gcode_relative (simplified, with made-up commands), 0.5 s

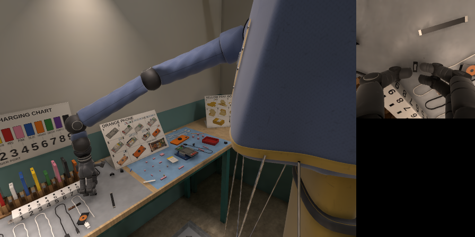R 842 30 29, -1 0 -100, -41 91 0, 13, tips 0 -19 159, 15 17 160, -15 17 160. Base. Camera 155 648 676, 30 -89 -33, -95 -30 -5

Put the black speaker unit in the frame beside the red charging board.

G91 G1 X-0.4 Y-0.4 Z-0.2
